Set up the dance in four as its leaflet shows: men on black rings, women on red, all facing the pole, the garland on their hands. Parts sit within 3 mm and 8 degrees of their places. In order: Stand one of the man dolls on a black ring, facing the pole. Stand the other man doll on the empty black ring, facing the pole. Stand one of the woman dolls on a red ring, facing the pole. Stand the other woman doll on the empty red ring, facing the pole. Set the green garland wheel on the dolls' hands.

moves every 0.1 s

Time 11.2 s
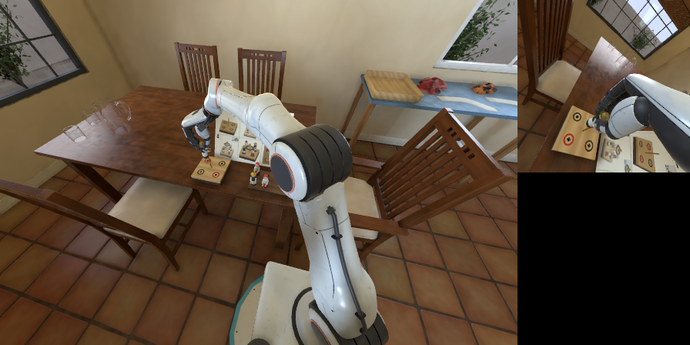C549 R435626401499600507407496536010t521549677i534578678m509581678r485558589l469557581e518547298

R474519499499481501500
R477523499499481501500t501503499l501500499
R483528499499481501500
R489530499499482501500
R495529500500483501500
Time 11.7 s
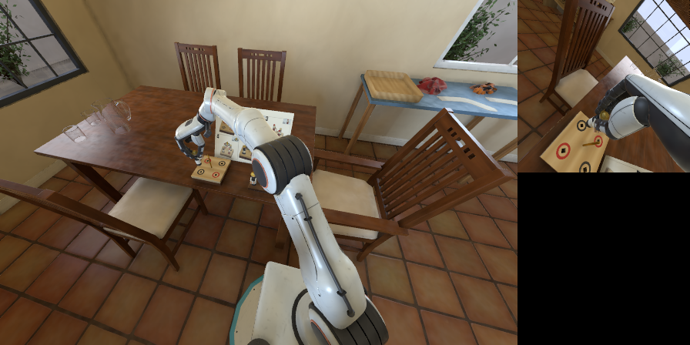C549 R425640401497600505400496501010t522549677i534578678m509581678r485558589l470557580e510562311

R498525499500486501500
R499519499499491501500
R500513499499496501500
hold
R501500498500500500500
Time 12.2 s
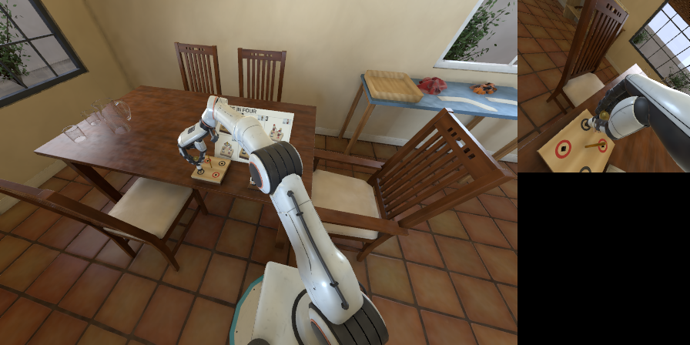C549 R424648401495600504401495489010t522549677i534578678m509581678r485558589l470557580e508570316

hold
hold
R501501499
R502502498500501501500
R502503498
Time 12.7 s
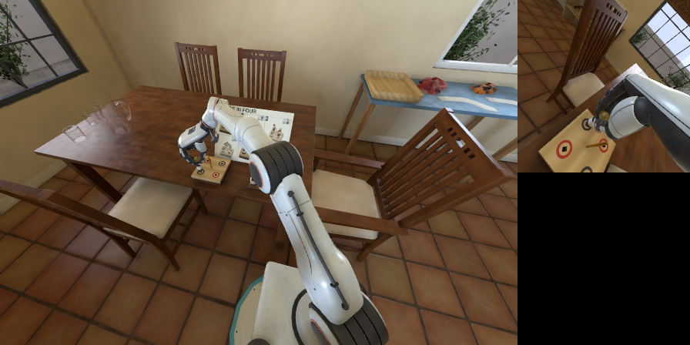C549 R424649400495600504401495490010t522549677i534578678m509581678r485558589l470557580e509570316

R501502498500500501500
R500504499
R501504499
R501504499
R501504499
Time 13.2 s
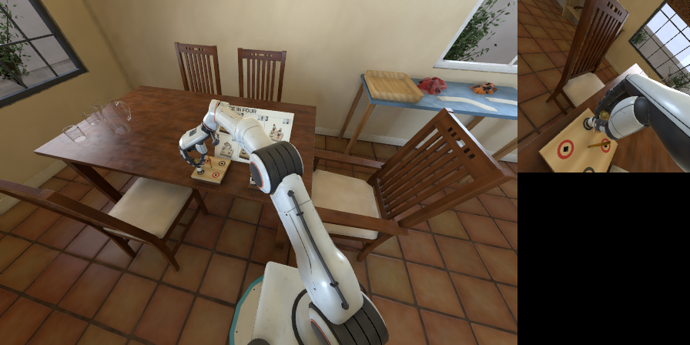C549 R424652400494600504401494490010t522549677i534578678m509581678r485558589l470557580e509570316

R501505499
R501504499
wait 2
Rt500501500i500499500m500499500
Rt500499500i500499500m500499500
Ri500501500m500501500
Rt500498500i500502500m500502500
Rt500498500i500503500m500503500
